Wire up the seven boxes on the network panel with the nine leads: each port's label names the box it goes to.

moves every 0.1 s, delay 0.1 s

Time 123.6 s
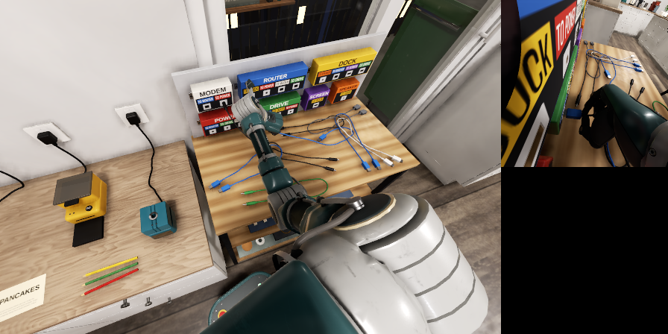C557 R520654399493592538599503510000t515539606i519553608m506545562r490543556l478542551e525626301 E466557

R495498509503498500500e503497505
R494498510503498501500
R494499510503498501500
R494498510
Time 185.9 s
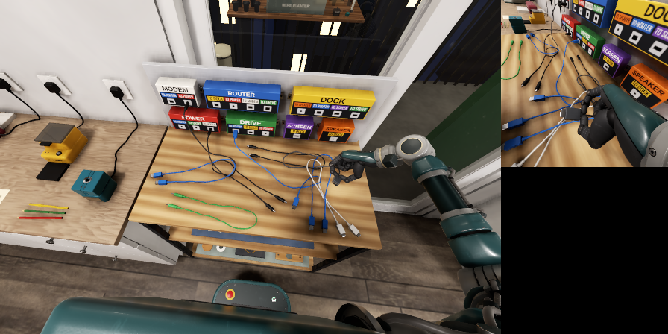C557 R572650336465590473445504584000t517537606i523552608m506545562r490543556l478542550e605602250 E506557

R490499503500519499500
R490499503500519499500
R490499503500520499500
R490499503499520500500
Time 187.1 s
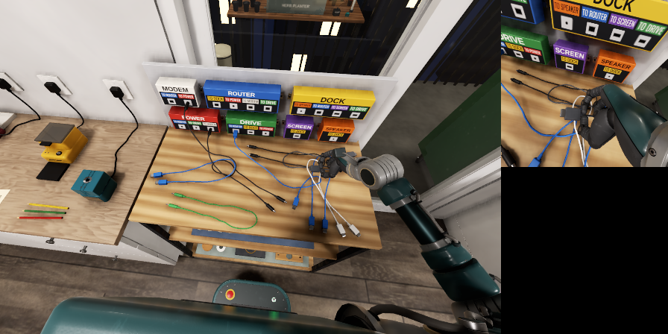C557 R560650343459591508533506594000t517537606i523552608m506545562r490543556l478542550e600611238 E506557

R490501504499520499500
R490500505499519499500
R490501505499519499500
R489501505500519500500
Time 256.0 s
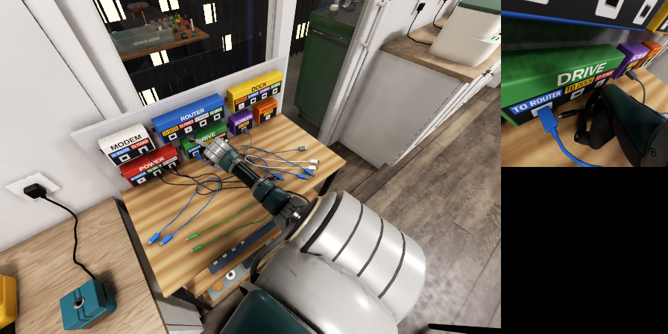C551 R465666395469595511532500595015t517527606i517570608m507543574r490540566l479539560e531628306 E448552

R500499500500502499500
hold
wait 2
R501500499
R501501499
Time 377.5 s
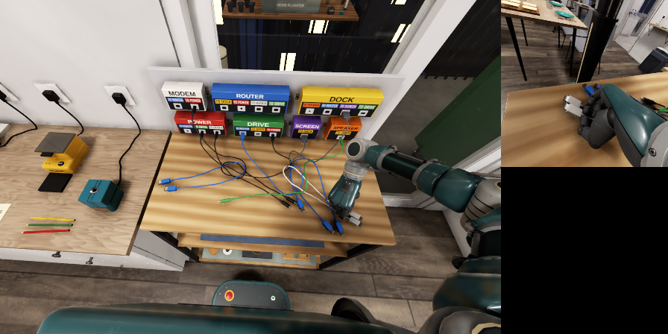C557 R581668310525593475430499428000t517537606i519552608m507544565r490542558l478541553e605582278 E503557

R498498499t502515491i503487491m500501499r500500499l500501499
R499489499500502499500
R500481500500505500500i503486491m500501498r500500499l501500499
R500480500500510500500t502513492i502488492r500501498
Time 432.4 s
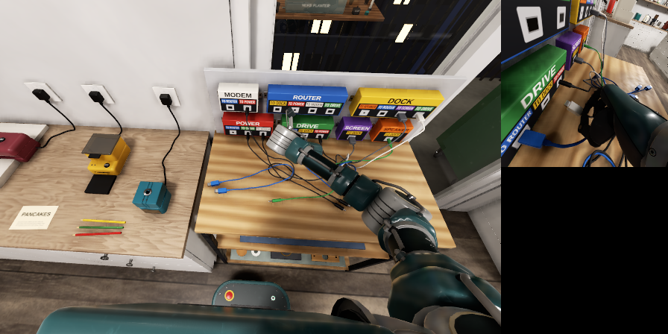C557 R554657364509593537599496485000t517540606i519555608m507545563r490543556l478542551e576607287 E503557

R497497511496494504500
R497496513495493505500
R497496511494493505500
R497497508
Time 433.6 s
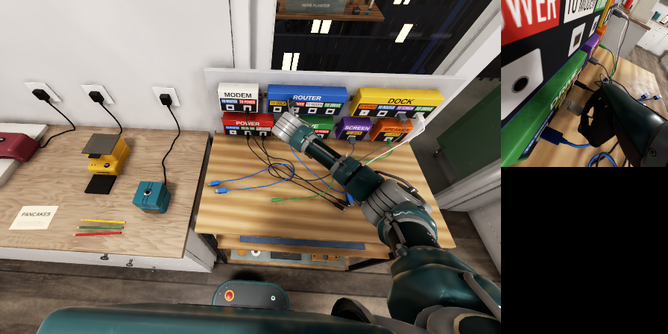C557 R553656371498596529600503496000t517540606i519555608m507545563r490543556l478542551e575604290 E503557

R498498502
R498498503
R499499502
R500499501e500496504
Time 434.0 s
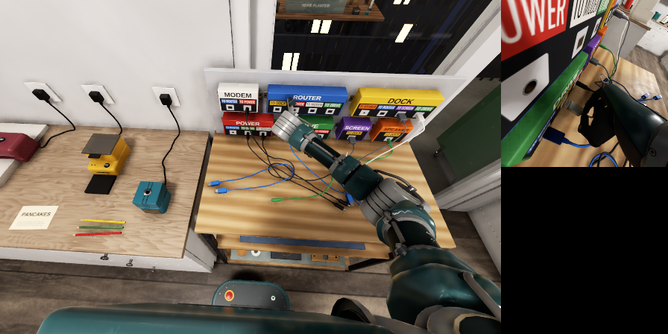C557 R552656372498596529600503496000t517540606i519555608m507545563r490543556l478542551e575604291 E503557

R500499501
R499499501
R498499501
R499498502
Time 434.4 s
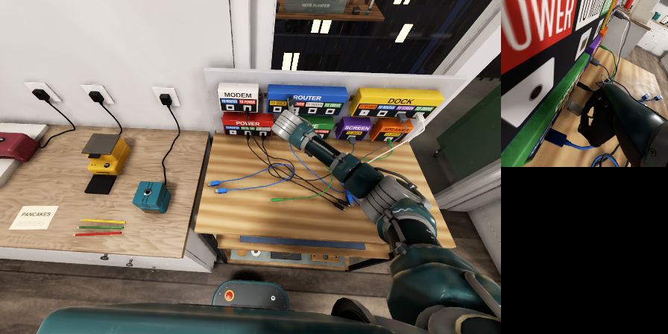C557 R553656372498596529600503496000t517540606i519555608m507545563r490543556l478542551e575603291 E503557

R499498503
R499499499t502510494i502490494
Rt502511494i502489493
hold
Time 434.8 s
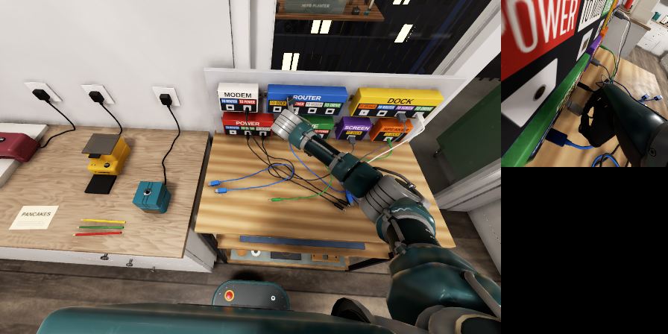C557 R553656373498596529600503496000t517540606i519555608m507545563r490543556l478542551e575603292 E503557

hold
Ri497489493
hold
Rt503508495i497493496
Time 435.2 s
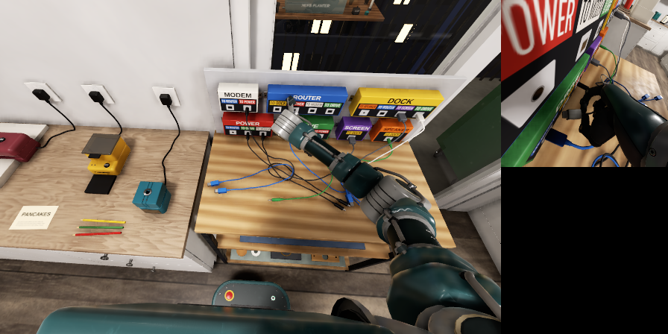C557 R553656373498596529600503496000t515541606i524554607m507545563r490543556l478542551e575603292 E503557

Rt504505498i499495498
Rt504504498i500496498m500500502r500500501l500499501
Rt504504498m500499503r500499503l501499502
Rt503505497
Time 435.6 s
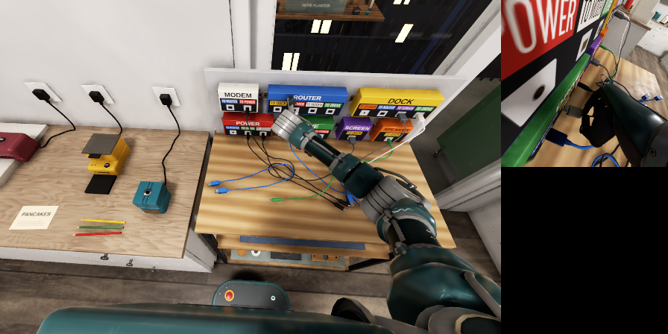C557 R553656372498596529600503496000t515540607i519554608m507545564r490542557l478541551e575603291 E503557

hold
Rt503507497i501494497
R498499498t503507496i501493496m500501499r499501499
R498499496t503508496m500501498r499501498l500501499
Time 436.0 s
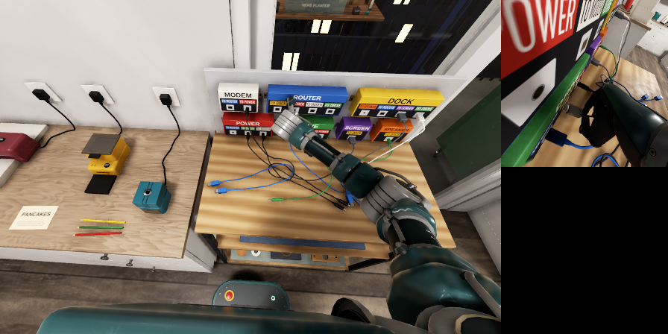C557 R553656372498596529600503496000t515540607i519554608m507544566r490542559l479541553e575603291 E503557

R499499495
R499499495
R499499496
hold
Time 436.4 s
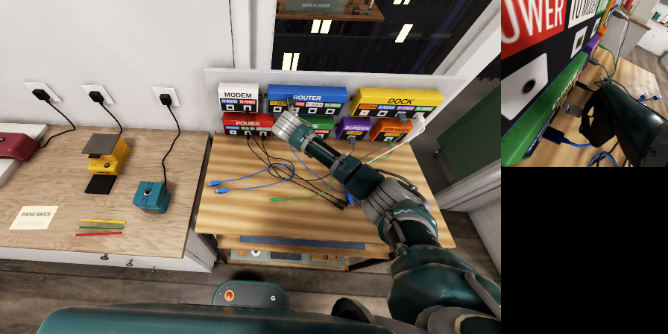C557 R552656371498596529600503496000t515540607i519554608m507545564r489542557l478542552e576604290 E503557

hold
hold
Rm500500499r500501499l500500499
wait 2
R501502500501504498500
R504504501502507497500
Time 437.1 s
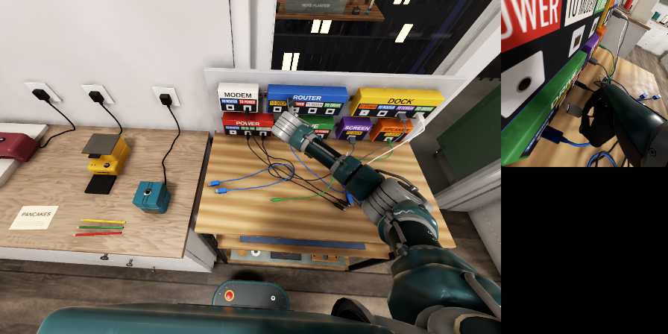C557 R552656371499596529600503495000t515540607i519554608m507545563r490543556l478542551e575604291 E503557

R503504501502506497500
R503503501501504498500
hold
hold
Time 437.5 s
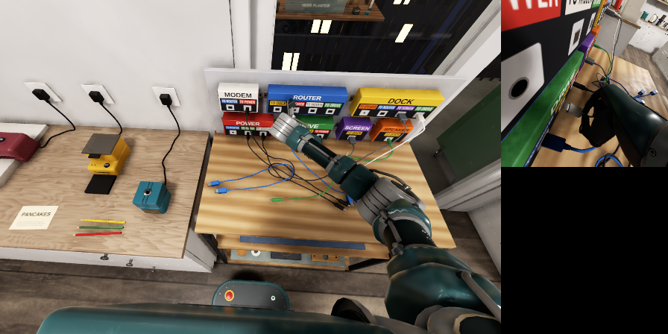C557 R555658371504595531599499487000t515540607i519554608m507545563r490543556l478542551e573604291 E503557

hold
R500500499
R501500500
R502500500
R501499501
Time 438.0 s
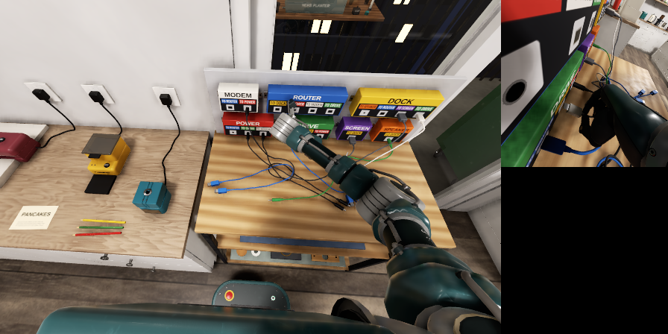C557 R555658371504595531599499487000t515540607i519554608m507545563r490543556l478542551e573604291 E503557

R500499501
R499499501
R498499501
R498499502
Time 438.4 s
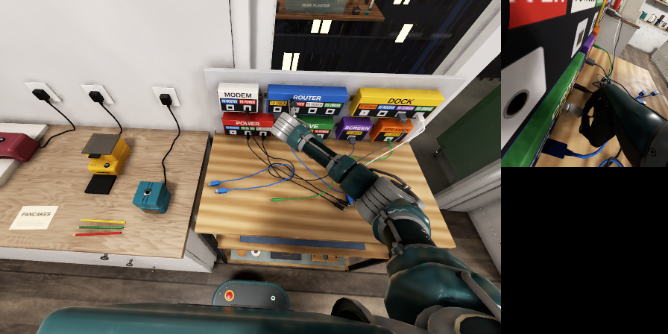C557 R555658372504595531599500487000t515540607i519554608m507545563r490543556l478542551e573604292 E503557

R499499502
hold
R499499499t504510494i502491494
hold
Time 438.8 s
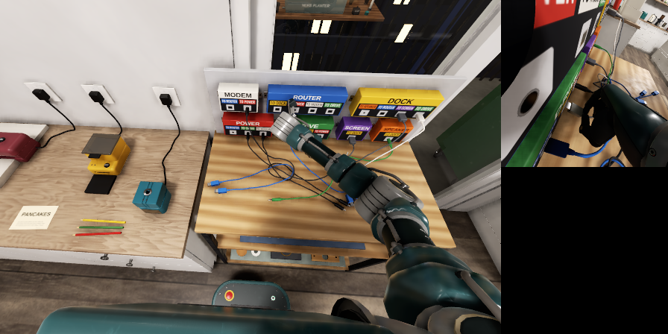C557 R555658373504595531599500488000t515540606i519555608m507545563r490543556l478542551e572604292 E503557

R500499499
hold
hold
hold
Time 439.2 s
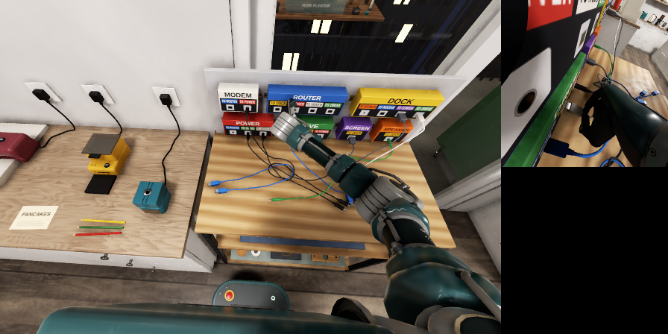C557 R555658373504595531599500488000t515540606i519554608m507545563r490543556l478542551e572604292 E503557

Rt503508496i501493496r500500499
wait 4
R499499498
R499499497
R498500496
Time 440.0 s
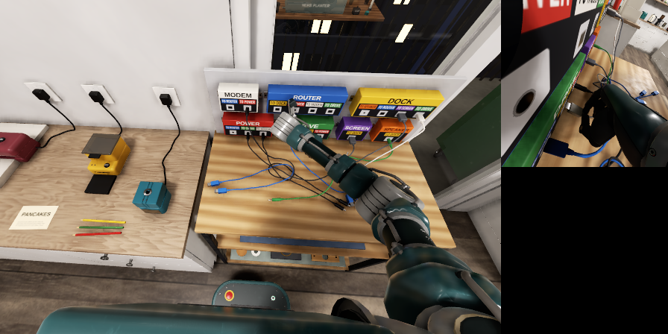C557 R555658372504595531599499487000t515540606i519555608m507545563r490543556l478542551e573604292 E503557

R497500497
hold
hold
hold
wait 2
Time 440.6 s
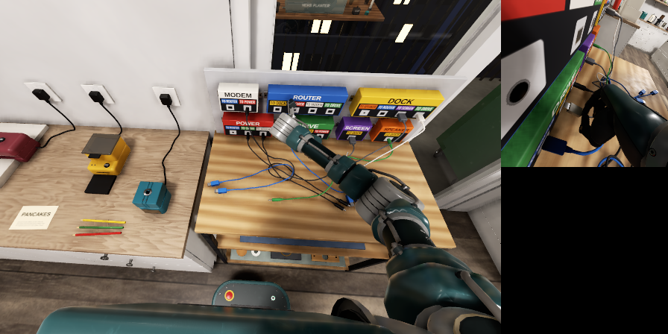C557 R555658372504595531599500487000t515540606i519555608m507545563r490543556l478542551e572605291 E503557

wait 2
R498500499500500499500
R497500498500500498500
R497499499
R498498501
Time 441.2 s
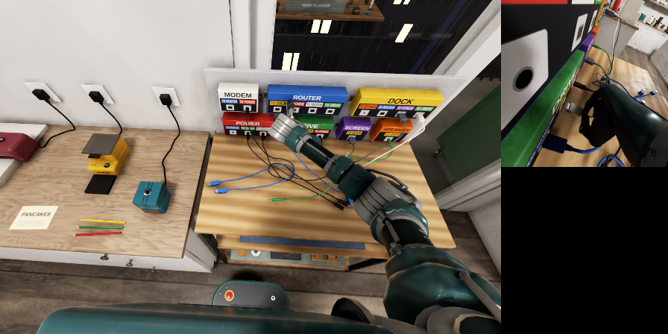C557 R554658372506595531599498488000t515540606i519555608m507545563r490543556l478542551e572605292 E503557

R499499502
R499499502
hold
R499499501
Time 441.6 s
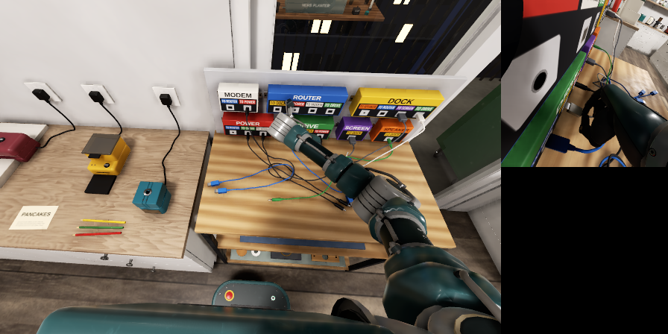C557 R554658373506595531599498487000t515540606i519555608m507545563r490543556l478542551e571604292 E503557

hold
R499498500i502492495
R499499499t503510494i502490494
Rt504511494
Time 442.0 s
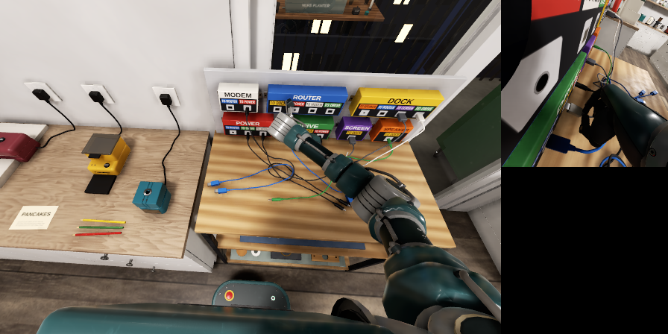C557 R554658373506595531599498487000t515540607i519555608m507545563r490543556l478542551e571604293 E503557

hold
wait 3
Rt503508495i501492495
R499498499t503508496
R499496500501500499500
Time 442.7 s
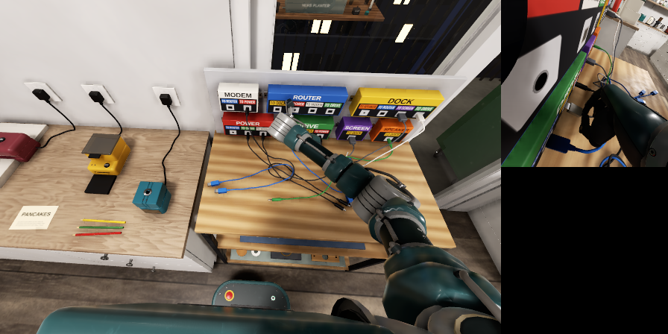C557 R554658373506595531599498488000t515540606i519555608m507545563r490543556l478542551e571604292 E503557

R499495500502500499500
R498494500503500500500t503509495i502492495
R498494501t504510494i502490494
R498494501502500500500t504512493i502489493
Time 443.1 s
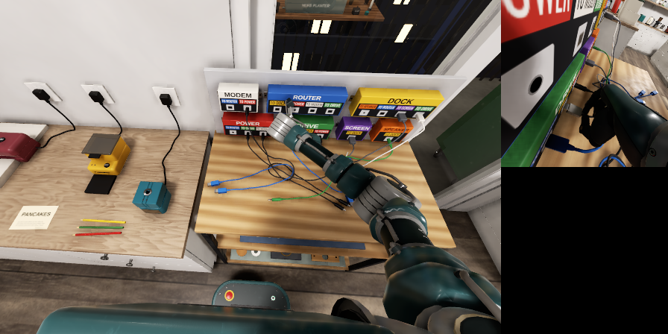C557 R554657373506594533599498488000t515540607i519555608m507545563r490543556l478542551e571605292 E503557

R498493502503500499500t504513492i502488492
R498493502503500499500t504515491i502486491
R497493502503500500500t505516489i501484489
hold
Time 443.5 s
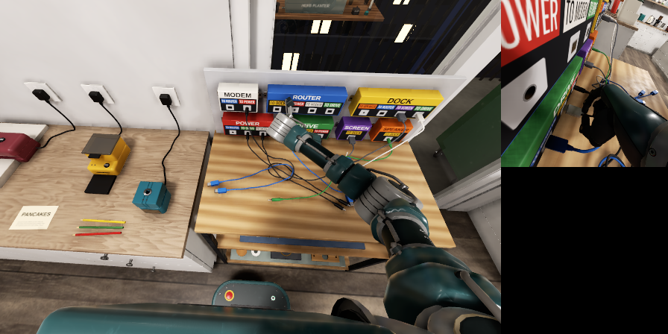C557 R554655373507593536599497487000t514541607i520555609m507545563r490543556l478542551e572605292 E503557

R498496502
hold
hold
hold
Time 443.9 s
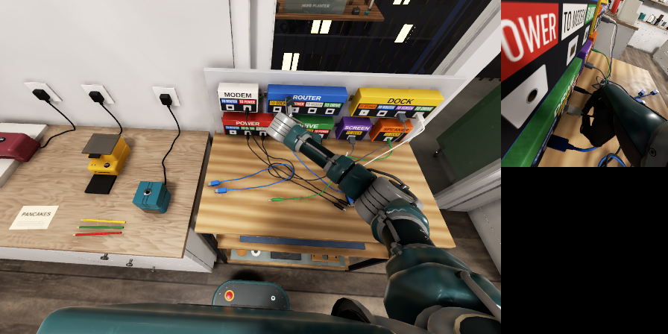C557 R553654373507593536599498487000t514541607i519555609m507545563r490543556l478542551e572605292 E503557

R498497504502501500500
R498497506504503499500
R498497508505504499500
R498497509505503499500
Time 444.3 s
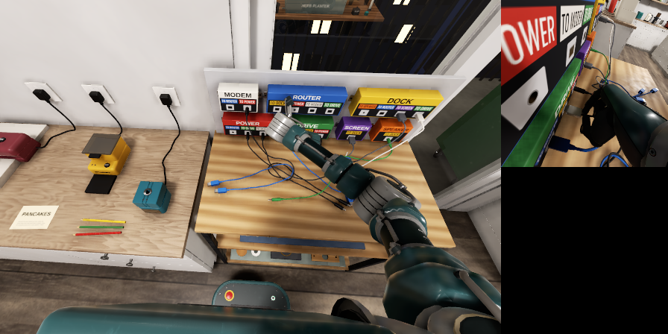C557 R553654374509592539599497483000t513541607i519555609m507545563r490543556l478542551e571605293 E503557

R498497510504502500500
R498497512
R498496514502500500500
R498496514
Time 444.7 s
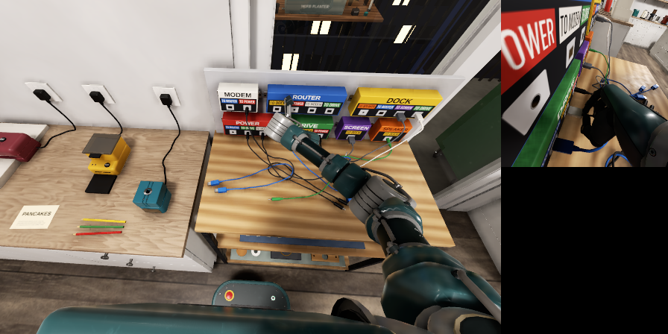C557 R553654377510591541598498481000t513541606i518556609m507545563r490543556l478542551e569605295 E503557

R499497513
R500497513502499500500
hold
hold
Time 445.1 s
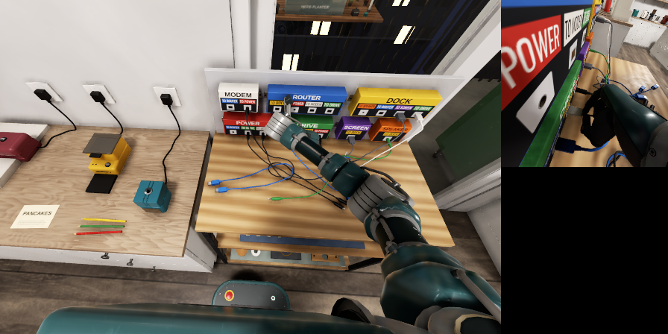C556 R553654377510590542598497481000t513541606i518556609m507545563r490543556l478542551e569605295 E503557

R499498510
R499498507t506514492i503485491
R499498504t506513492
R499498502i503486492
R498498500t506512493
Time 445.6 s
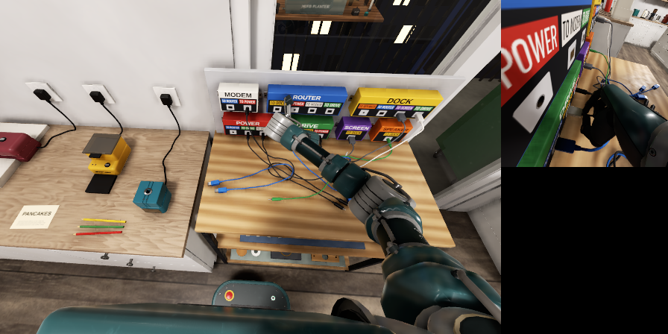C557 R553654376510590542598498481000t513541606i519556609m507545563r490543556l478542551e569605294 E503557

R498498497i503487492
hold
R498498497
hold
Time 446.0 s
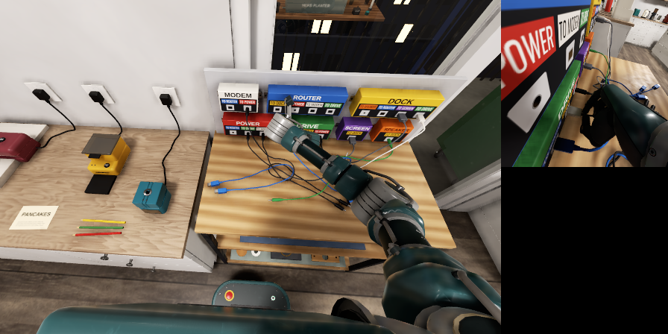C557 R553653374510590543598498482000t514541607i518555609m507545563r490543556l478542551e570606291 E503557

hold
Rt505512493
Rt504507495i502493495m500500502r500499502l500499501
Rt503497499i500502498m500499506r500499504l501499503
Rt503490501i499508499m500497509r500498508l501498507
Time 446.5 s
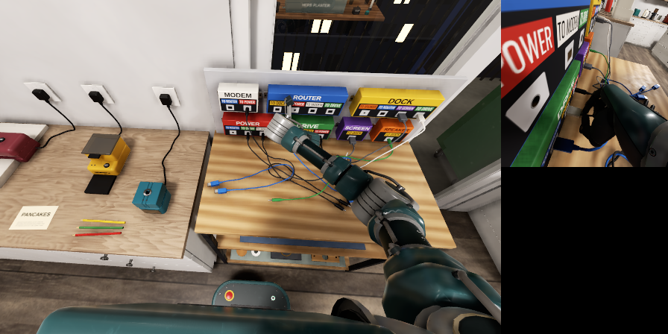C557 R553653374510590543598498482000t515540607i519556609m507545564r490542557l478541551e571606291 E503557

Rt502488501i498509499m500499509r500499505l501499504
hold
Rt500497499m500501502r500500502l500500502
hold
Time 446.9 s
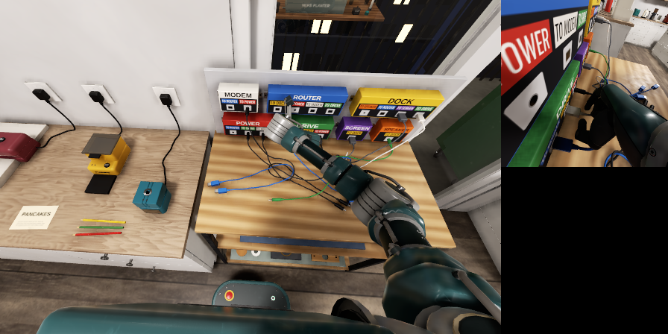C557 R553653374510590543598498482011t518529607i518565607m507543574r490541563l479540557e571606291 E503557

Rr500500502
R499499499r500500502l500500501
Rr500499501
R499498499r500499501l501500501
R499496498
R499491493
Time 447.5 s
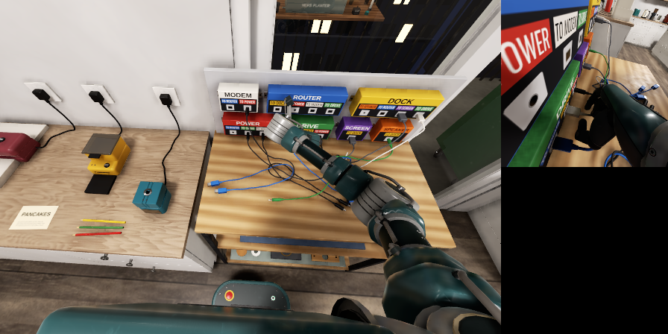C557 R553653374510590543598498482010t518529606i518565607m507543574r490540566l478539559e571606291 E503557

R499487486e511497497
R501483477500496499500
R503481472500491499500
R504486475500487500500
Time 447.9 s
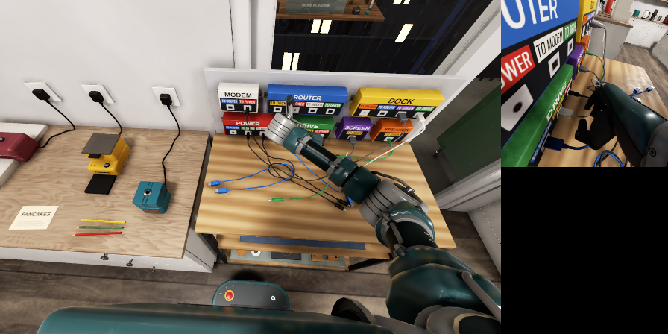C557 R553647367509590543599497486010t518529606i518565607m507543574r490540566l479539559e580605287 E503557

R503491482500483500500
R503494486500481500500
R503494488500481500500
R504495487499481500500e529485482
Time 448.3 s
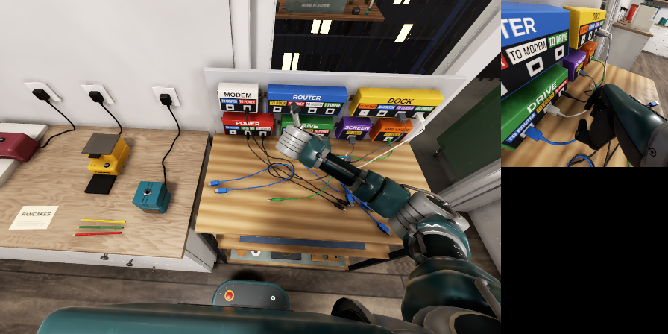C557 R554643360497590544599497511010t518529606i518565607m507543574r490540566l479539559e592602278 E503557

R504495487499481500500
R504495488500481500500
R504496487500481500500
R505496487500481500500
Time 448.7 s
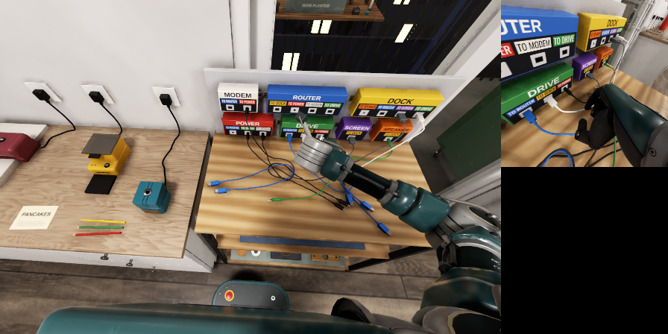C557 R556641354485590541592497539010t518529606i518565607m507543574r490540566l479539559e603595269 E503557

R505496488500481500500
R505496488500481500500
R505496488500481500500
R506497488500481500500
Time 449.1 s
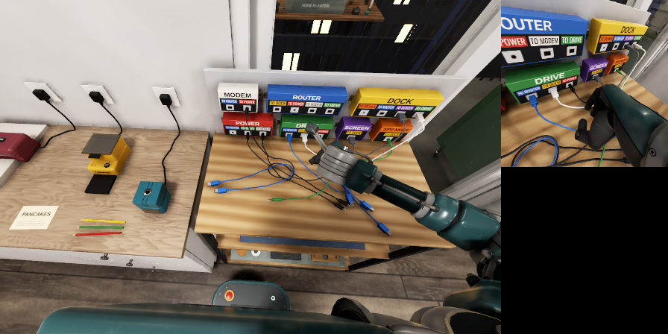C557 R558640349475590535577497564010t518529606i518565607m507543574r490540566l479539559e612587259 E503557

R506497488500481501500e518473479
R506497489500481501500
R506497489500481500500
R506497489500481500500
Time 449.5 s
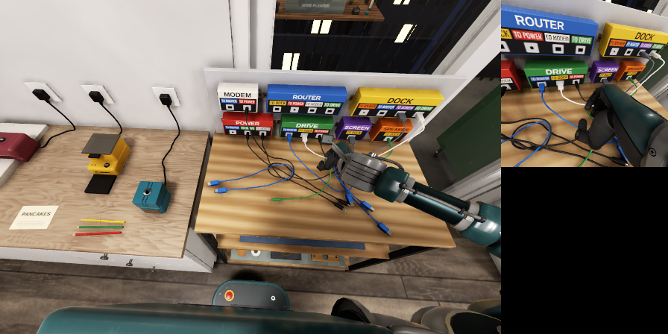C557 R560639344466590526555498583010t518529606i518565607m507543574r490540566l479539559e619576251 E503557

R507497489500481500500
R507498489500481500500
R507499489500481500500
R506499489500481500500
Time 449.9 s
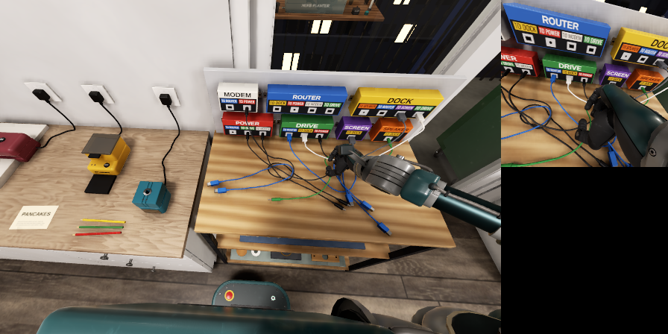C557 R563638339460591514529498596010t518529606i518565607m507543574r490540566l479539559e622568244 E503557

R506498489500481500500
R507499490500481499500
R507499490500481499500
R506499490500481500500
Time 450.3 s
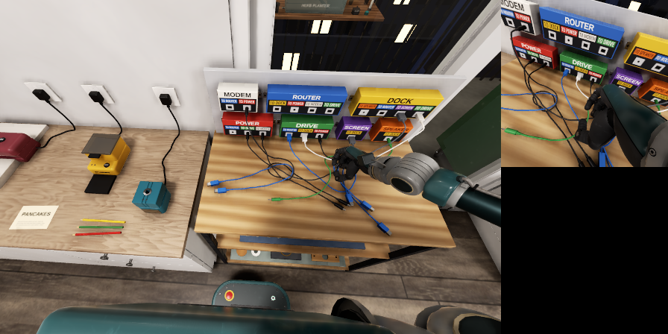C557 R567638334458591502502498600010t518529606i518565607m507543574r490540566l479539559e623563242 E503557

R506499490500481500500
R506500489500481500500
R505500489500481500500
R505500490500480500500
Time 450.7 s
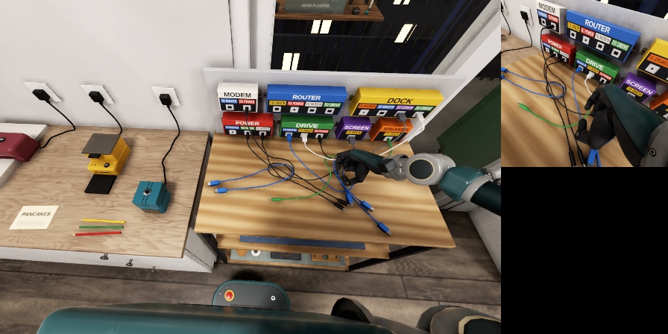C557 R570638330460591491474498597010t518529606i518565607m507543574r490540566l479539559e623562241 E503557

R506499491500480500500
R507500490500480500500
R507500490501480500500
R507501491501481500500
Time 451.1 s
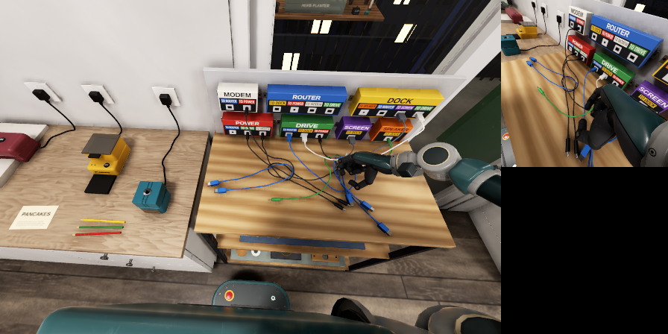C557 R574638325464591479447499585010t518529606i518565607m507543574r490540566l479539559e622564243 E503557

R508501491500481499500
R508501491500481499500
R507501491500481499500e497504513
R508502491500481500500
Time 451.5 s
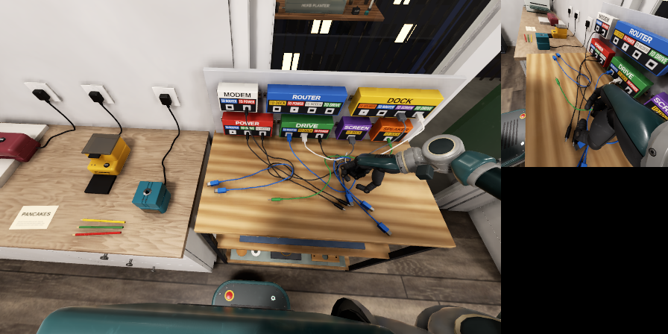C557 R578639321472591471425498567010t518529606i518565607m507543574r490540566l479539559e621567247 E503557

R508502492500481500500
R508503491500481499500
R508503491500481499500
R508503492500481499500
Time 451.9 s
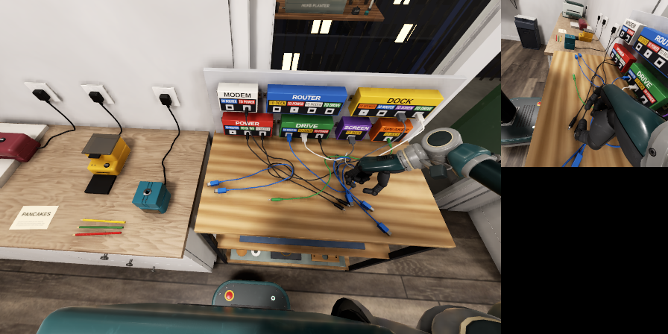C557 R582641317482592464409499542010t518529606i518565607m507543574r490540566l479539559e620570252 E503557

R508503492500481499500
R508503492500481500500
R509504492500481500500
R508504492500481499500
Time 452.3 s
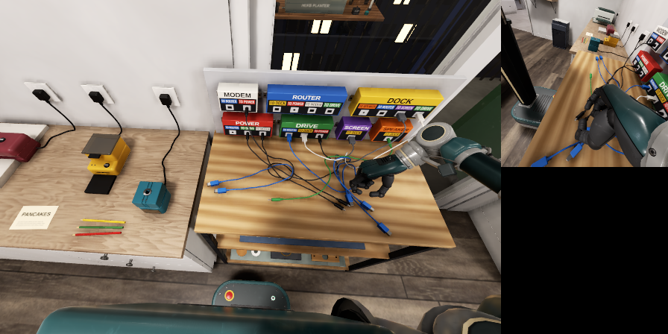C557 R587642314493592460401499515010t518529606i518565607m507543574r490540566l479539559e618572258 E503557

R508504492500481499500
R508505492500481500500
R508505492500481500500
R508505493500481499500e495501511
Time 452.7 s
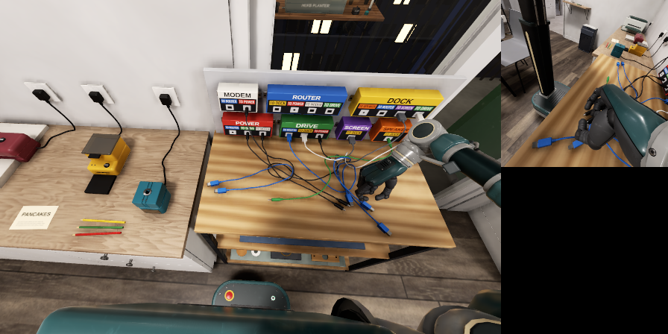C557 R591645311505592460401499486010t518529606i518565607m507543574r490540566l479539559e616574262 E503557

R508506493501481499500
R508506494501481500500
R508506493500482500500
R507507494500484499500
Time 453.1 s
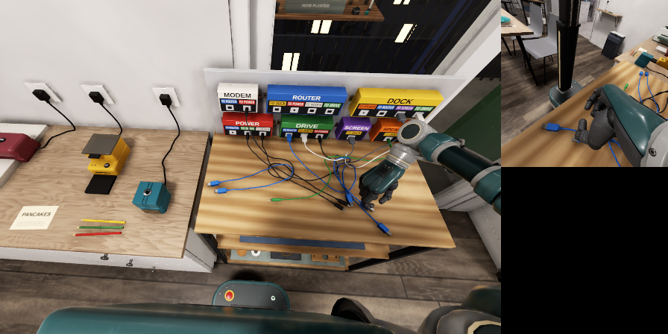C557 R596648308516592464409500459010t518529606i518565607m507543574r490540566l479539559e614575265 E503557

R506507495500487499500
R506508495500491500500
R506510495500494500500
R504509497
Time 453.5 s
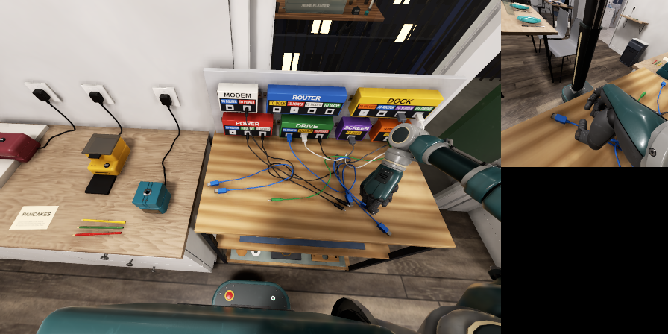C557 R599651306523592467418500443010t518529606i518565607m507543574r490540566l479539559e613577266 E503557

R501507498
R500504499
R499502499
R499500499
